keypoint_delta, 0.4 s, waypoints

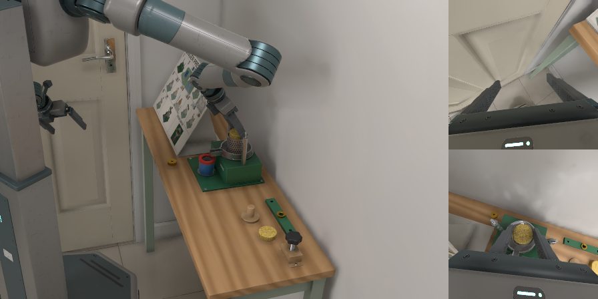R 95 895 1610, 47 85 25, 47 0 -88, 55. L -569 1071 1877, 29 81 50, 96 -27 -12, 128. Base. Camera 1059, 3 52 85, 100 -5 0

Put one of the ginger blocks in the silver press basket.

R501499500484501527513502473 L500501499499499502499498502 B500500500
